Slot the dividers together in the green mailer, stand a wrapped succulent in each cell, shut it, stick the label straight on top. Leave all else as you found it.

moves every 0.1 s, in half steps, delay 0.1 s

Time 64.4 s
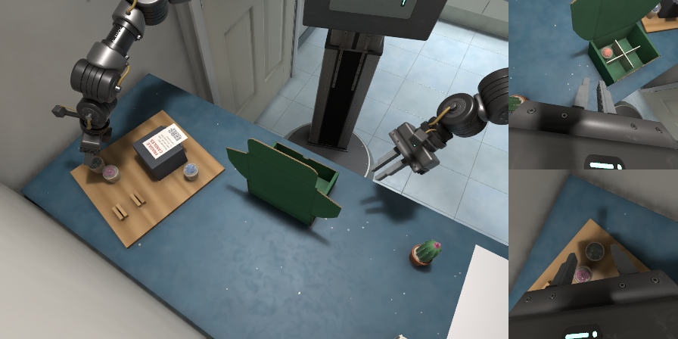C560 R365694376449586494488500599063e427611430 L561675343436574480470500596016e663596357

R490548498
R490546498
R492538497
R495526498
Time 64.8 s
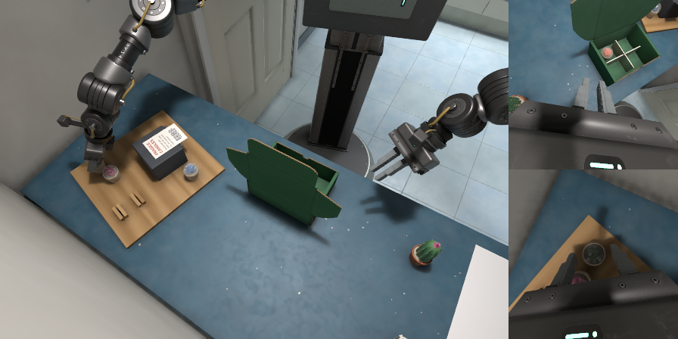C560 R363704375449586494488500599063e430618426 L561675343436574480470500596016e663596357

R496522500
R496516500500500500497
hold
R500502500500500500497
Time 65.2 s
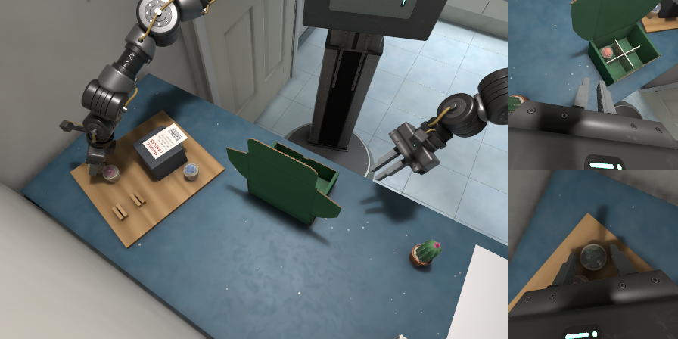C560 R362706375449586494488500599057e432622424 L561675343436574480470500596016e663596357

hold
R501500502500500500497
R500500500
R500500500500500500497
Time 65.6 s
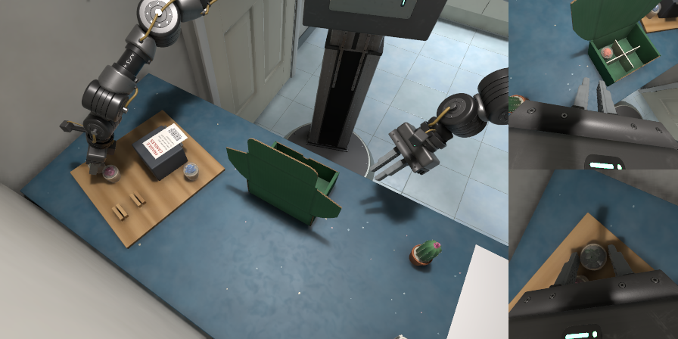C560 R362706375449586494488500599054e432622424 L561675343436574480470500596016e663596357

hold
R500500500500500500497
hold
R501500502500500500497
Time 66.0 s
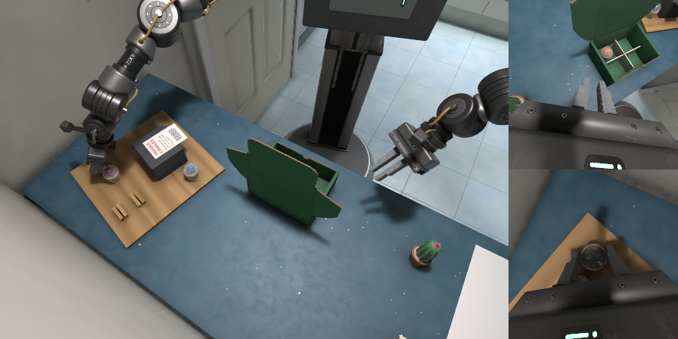C560 R362707375449586494488500599048e432622424 L561675343436574480470500596016e663596357

hold
hold
R500478500
R502456504
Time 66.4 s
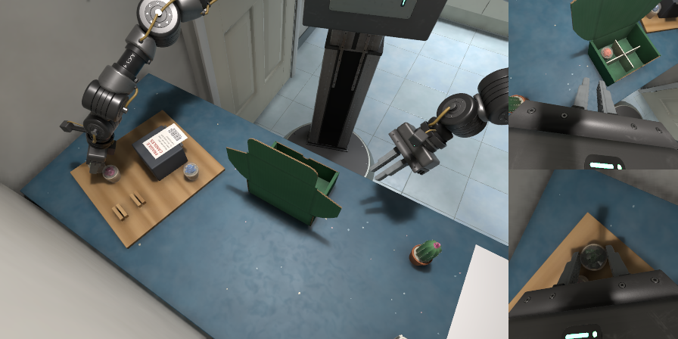C560 R362705375449586494488500599046e431621425 L561675343436574480470500596016e663596357

R514444520500496500500
R532444540500490500500
R549446556500486500500
R564448564500482500500
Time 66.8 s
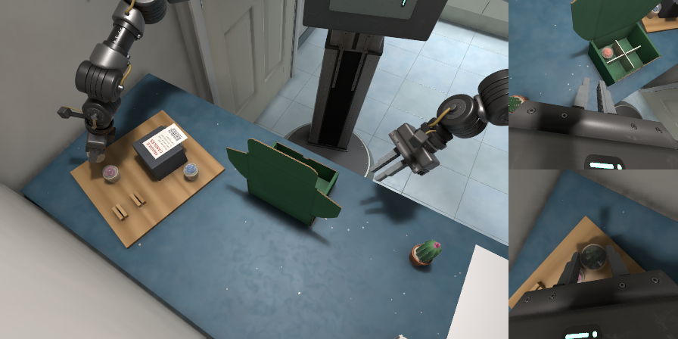C560 R368694382449586491482500598046e421608441 L561675343436574480471500596016e663596357

R578452561500480500500
R590456553500480500500e475470596
R597462541500482500500e486476570
R601466532502482499500e492482547
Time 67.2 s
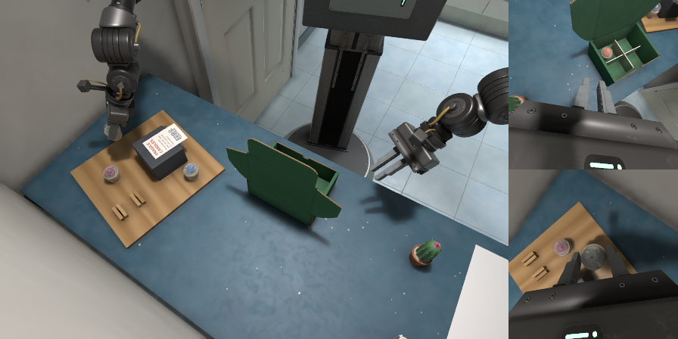C560 R388684394451585483467500594046e415602461 L561675343436574480470500596016e663596357

R605472521502482499500e497488529
R607476513501482497500e500486509
R608480506502482499500e504484489
R614484499502482499500e509478464
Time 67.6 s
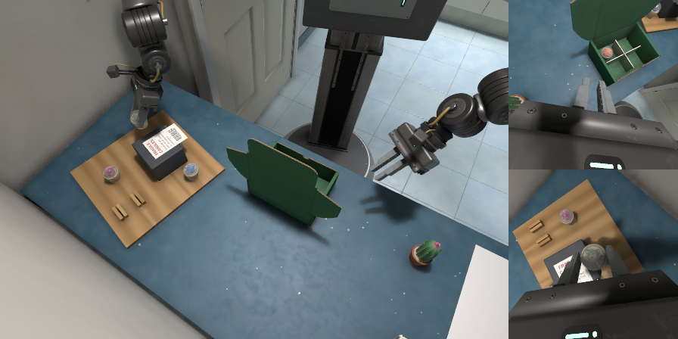C560 R407679397453585477456500590046e415599463 L561675343436574480470500596016e663596357

R614488490502482499500e516464443
R613490483502484499500e528448418
R613494479502484499500e539446404
R613496474500484500500e550452394
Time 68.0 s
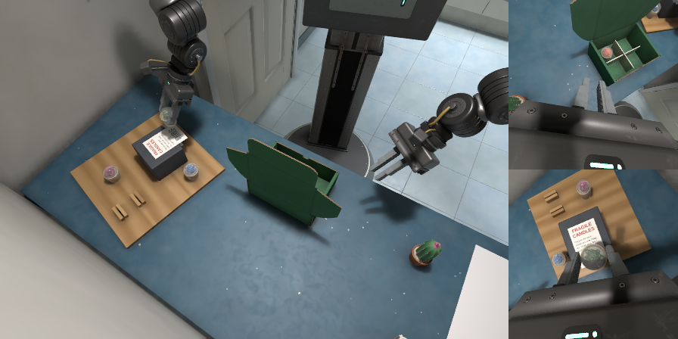C560 R430677394456585472446500584046e420590448 L561675343436574480470500596016e663596357

R611498471500484500500e562452388
R608500465502484499500e571458388
R605502460502484499500e575470395
R604506457502484499500e585476398
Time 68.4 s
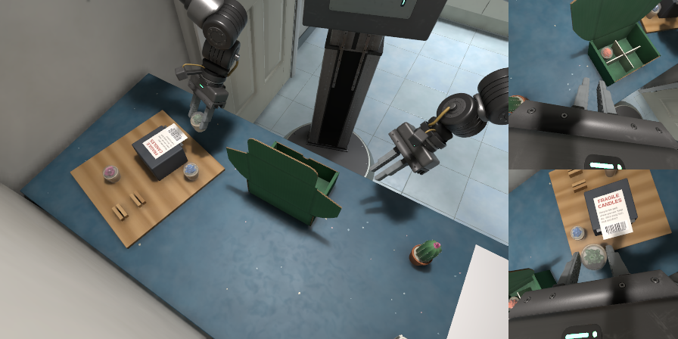C560 R452677387460585467436500577046e435582425 L561675343436574480470500596016e663596357

R603508450499484498500e595474405
R601512447500482500500e593488413
R596514442500482500500e582506427
R594516437500482500500e576512437
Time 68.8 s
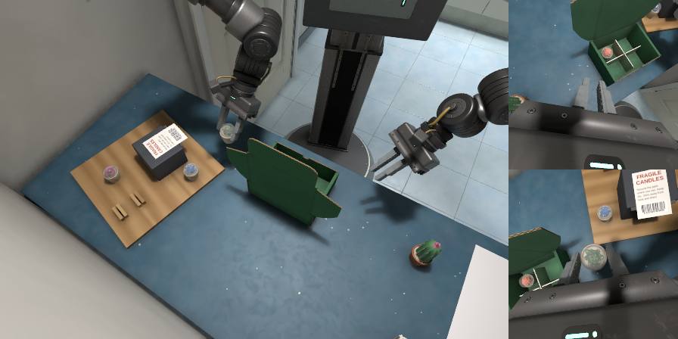C560 R473680377464585463427499569046e454580407 L561675343436574480470500596016e663596357

R586518432499484498500e566520449
R581522430499482498500e559526457
R573522427500482500500e551526463
R565522429500484500500e543528469
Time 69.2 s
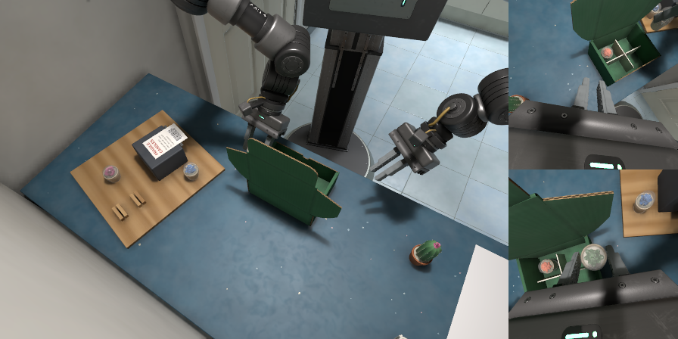C560 R490684362469586459419499559046e467584397 L561675343436574480470500596016e663596357

R548518444500488500500e528528479
R529512465499492498500e512524489
R512504485
hold
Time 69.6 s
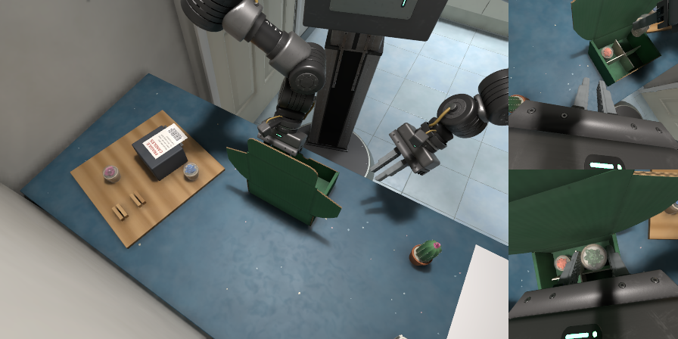C560 R498687354472586457416500554046e472589394 L561675343436574480470500596016e663596357

R498500501
hold
R500500500
R500512500
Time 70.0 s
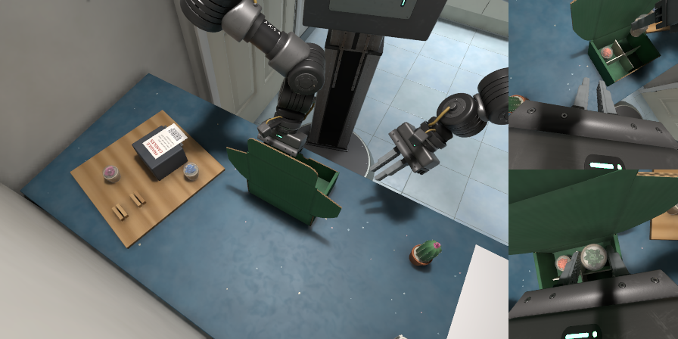C560 R498687354472586457416500554046e472589394 L561675343436574480470500596016e663596357

R501536502
R499560503
R498576501
R501574502
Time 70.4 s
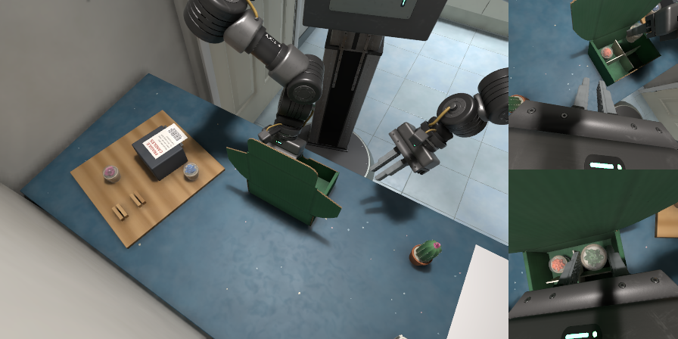C560 R498698354472586457416500554046e472598392 L561675343436574480470500596016e663596357

R501558502
R503538501
R503526501498498501500
R501518502498500501510
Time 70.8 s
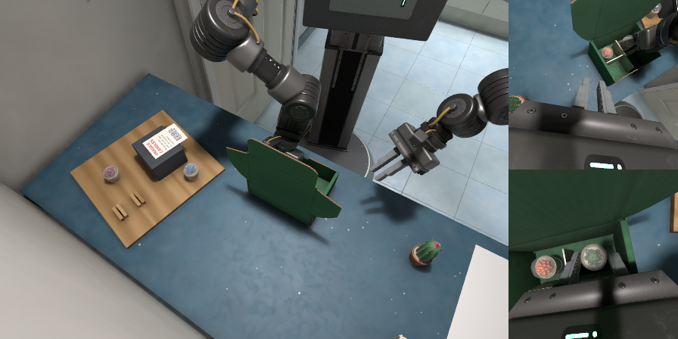C560 R498708354472586457416500554046e473606391 L561675343436574480470500596016e663596357

R500510500500500500500
hold
hold
hold
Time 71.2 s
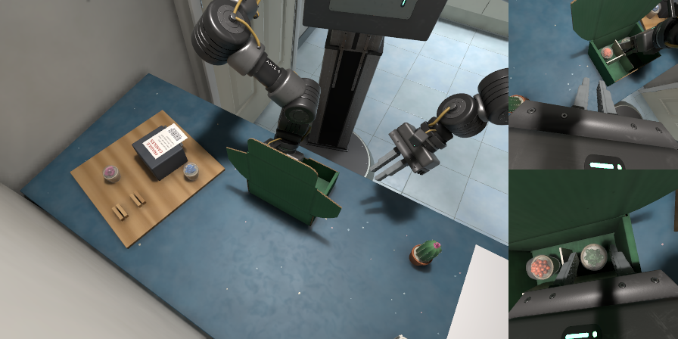C560 R498709354472586457416500554056e473607391 L561675343436574480470500596016e663596357

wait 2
R500480500
R500458500
R501432502
R496418506
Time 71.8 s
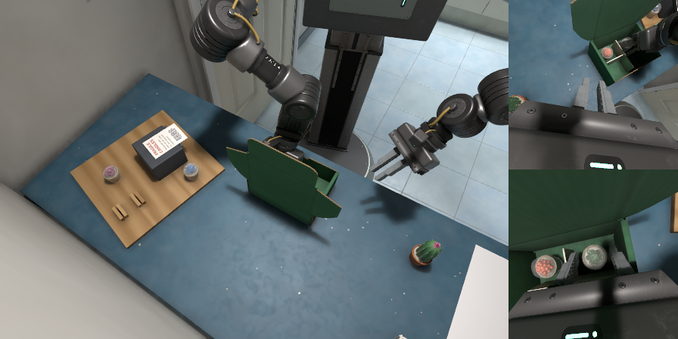C560 R498703354472586456416500554056e472602392 L561675343436574480470500596016e663596357

R476426528500502500500
R451446554500504500500
R429468567500506500500
R415480570500506500507
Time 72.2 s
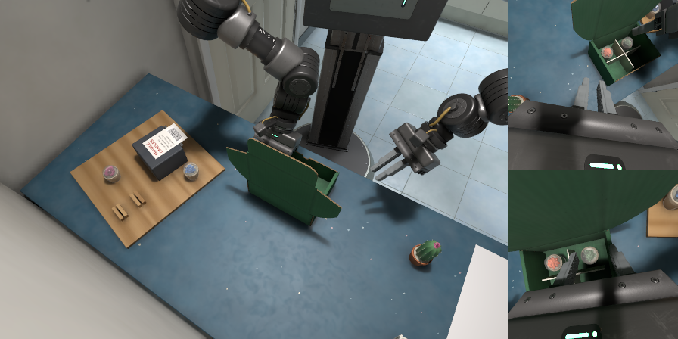C560 R492690361471585457417500555056e463591398 L561675343436574480470500596016e663596357

R406486563500506500500
R401486552501506502500
R397488541503506501500e406494584
R393488532502506499500e407496596
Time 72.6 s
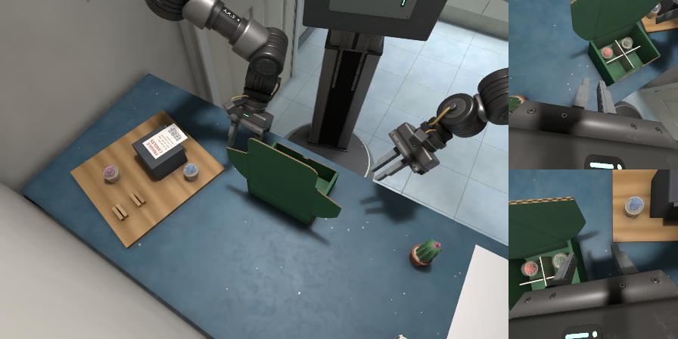C560 R469686374469586458419500559063e443590413 L561675343436574480471500596016e663596357

R390490522500504500500e410502606
R389492516500504500500e414524613
R390494509500504500500e425534612
R388496505500506500500
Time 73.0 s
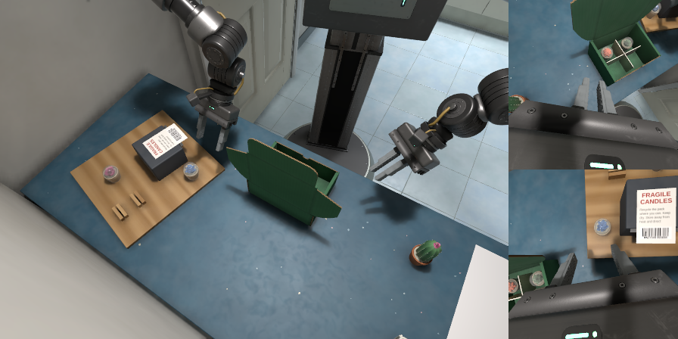C560 R449684377468586460421500561063e425593435 L561675343436574480470500596016e663596357

R390498500
R389500493498504501500
R388504492498504501500
R389506489498504501500
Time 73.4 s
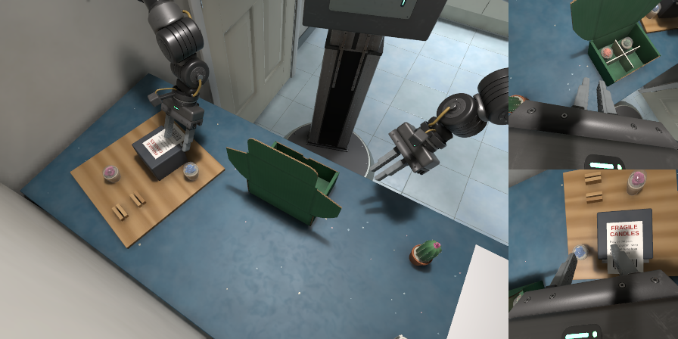C560 R423685376467586461423500564063e418598451 L561675343436574480470500596016e663596357

R390508486500504500500
R391512484
R393514483499504503500
R394516482
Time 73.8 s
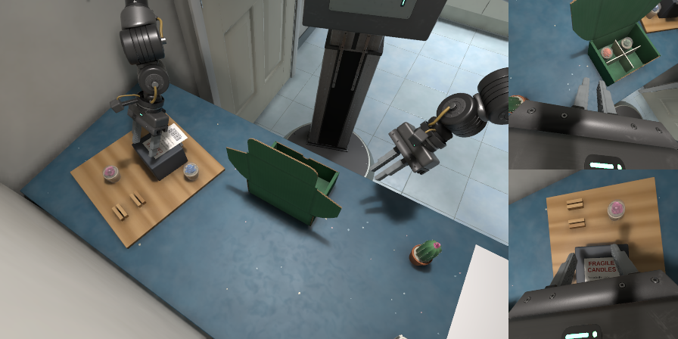C560 R403687373466586462425500566063e416602455 L561675343436574480470500596016e663596357

R398516480500504500500
R405518481
R431514483
R456508489
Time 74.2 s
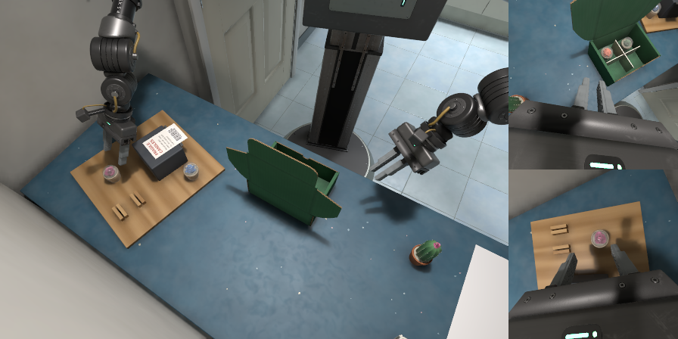C560 R382690370466586462426500568063e418605451 L561675343436574480470500596016e663596357

R481502494
R495500498499502503500
hold
hold
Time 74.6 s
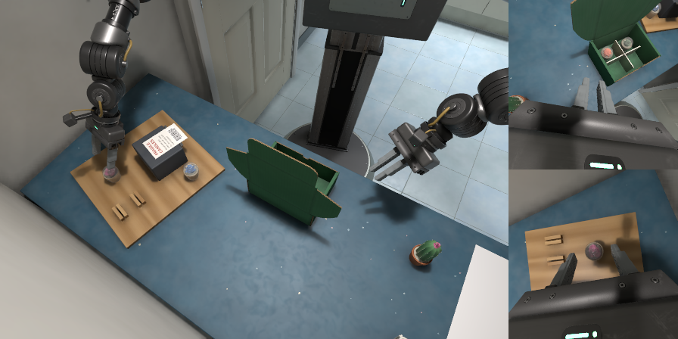C560 R378691369465586462427500568063e418606449 L561675343436574480470500596016e663596357

hold
R498518496
R497534495
R496548493499500498500
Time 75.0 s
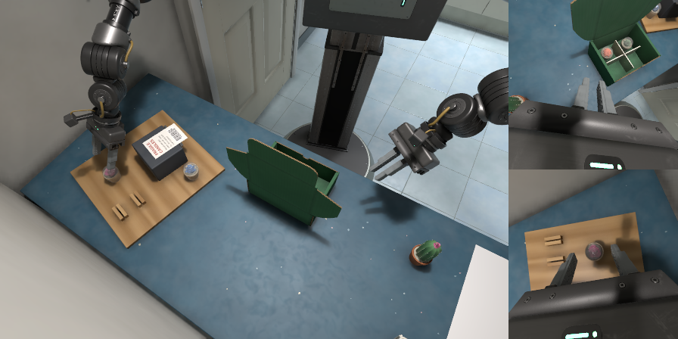C560 R378694368464586462427499568063e419608448 L561675343436574480470500596016e663596357

R496550488
R495546491
R496534493
R497524495
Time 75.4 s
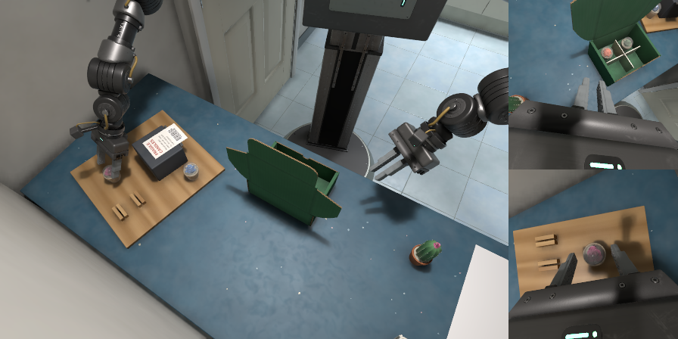C560 R377703366465586462427500568063e420614444 L561675343436574480470500596016e663596357

R498518496500500500497
R499512498500500500496
R499506498
R500502500500500500497
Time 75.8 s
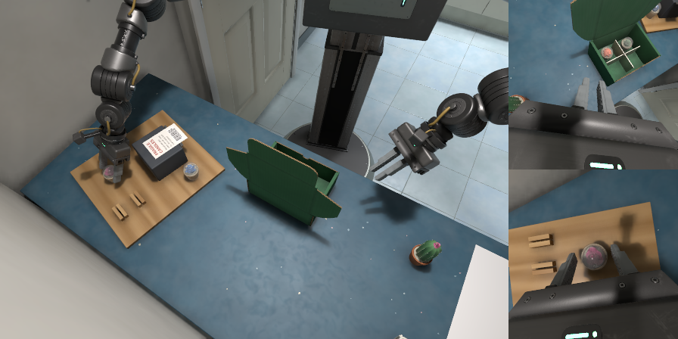C560 R377707365465586462427500568059e421616442 L561675343436574480470500596016e663596357

hold
R501498502500500500497
hold
R500500500500500500497
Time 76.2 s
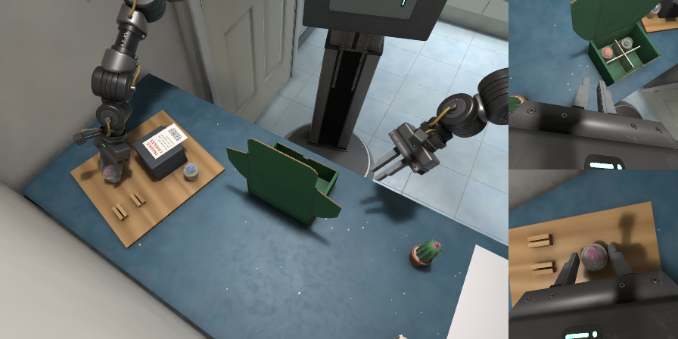C560 R377707365465586462427501568053e421616442 L561675343436574480470500596016e663596357

hold
R500500500500500500497
hold
R500498500500500500497
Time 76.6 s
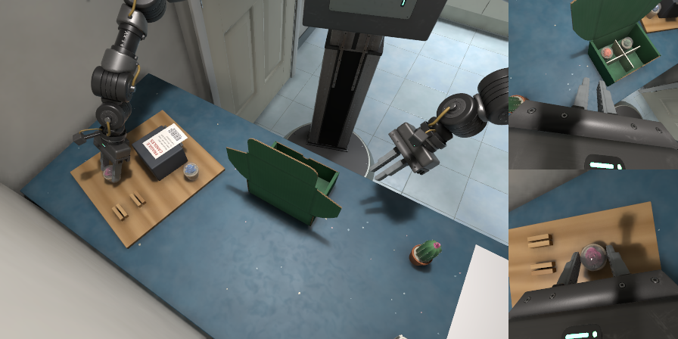C560 R377707365465586462427501568047e421616442 L561675343436574480470500596016e663596357

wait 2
R500500500500500500496
R501488502500500500509
R501468502
R510446506501498502500
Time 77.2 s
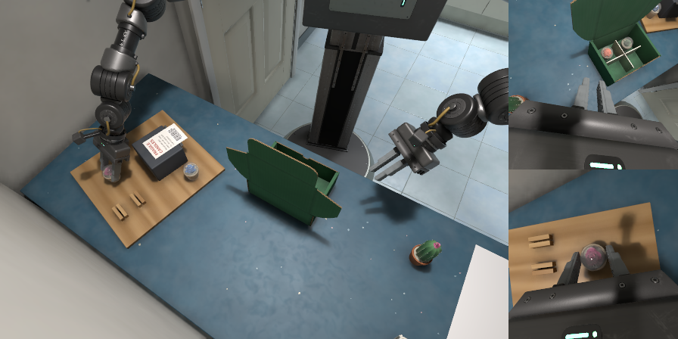C560 R376704365465586462427500568047e421614443 L561675343436574480470500596016e663596357

R525436514
R543428523
R560426530500498500500e484450557
R573424533
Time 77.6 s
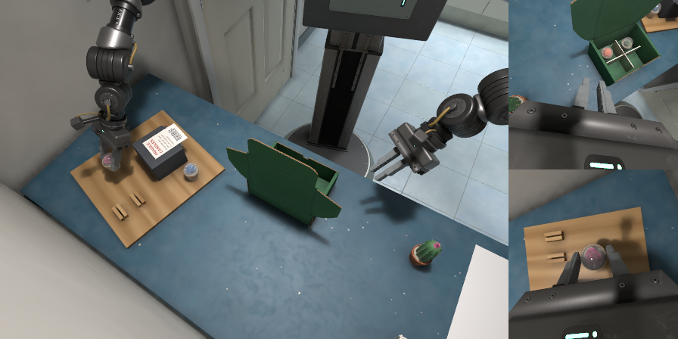C560 R386688371465585461426500567047e417605452 L561675343436574480471500596016e663596357

R580428534502498499500
R582432530502496499500
R588438527
R593442525
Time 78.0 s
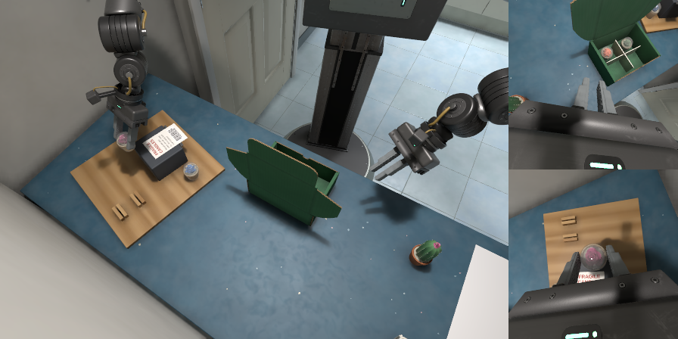C560 R401676376465585461424499565047e415599461 L561675343436574480471500596016e663596357

R599448522501498497500
R602458516501496497500e508468485
R608470510502496499500e513464464
R612480504502496499500e519464445
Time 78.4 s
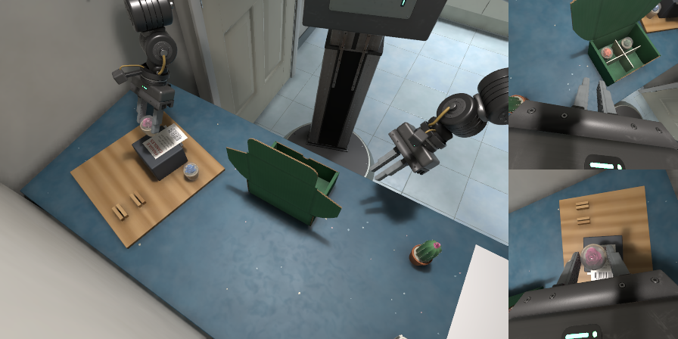C560 R422667380467586460423500564047e417593459 L561675343436574480470500596016e663596357

R613490497500496500500e530458426
R613500492500496500500e538452416
R614508487502496499500e550452400
R611516484502496499500e565452393
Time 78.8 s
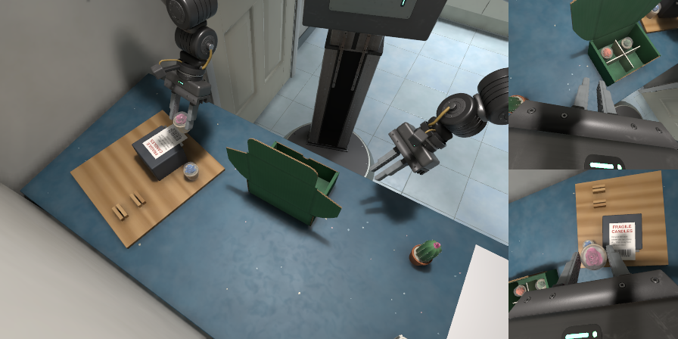C560 R448666378468586459421500561047e424583442 L561675343436574480470500596016e663596357

R610520482e575460388
R606524480502496499500e583480389
R605528476e587490393
R605530474500496500500e604484396
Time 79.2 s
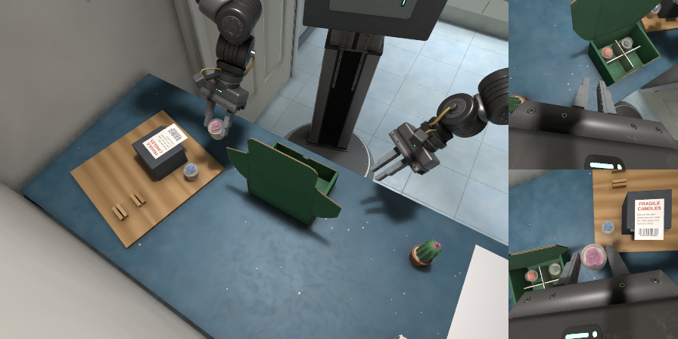C560 R467671375469586459420499560047e442578419 L561675343436574480470500596016e663596357

R603532473e610490404
R604532470500496500500e609504414
R603532468e603516425
R602532466499496498500e600524436
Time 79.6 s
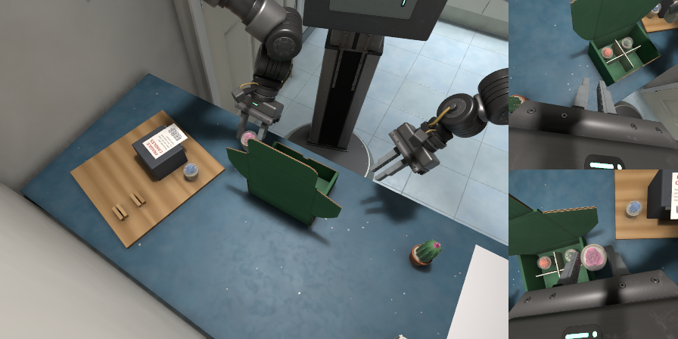C560 R489678369469586459419499558047e465578401 L561675343436574480470500596016e663596357

R602532466499496498500
R602528466500496500500
R603526468500496500500e613508463
R602522466e613502472
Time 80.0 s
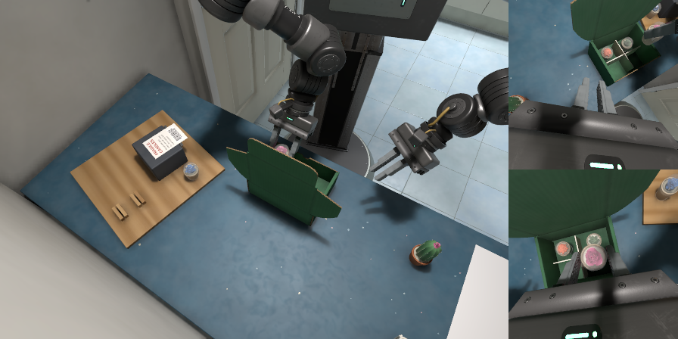C560 R510684362471586458417499556047e487583391 L561675343436574480470500596016e663596357

R596516469500496500500e597510480
R583512474e571516486
R555508481e550514493
R530504489499498498500
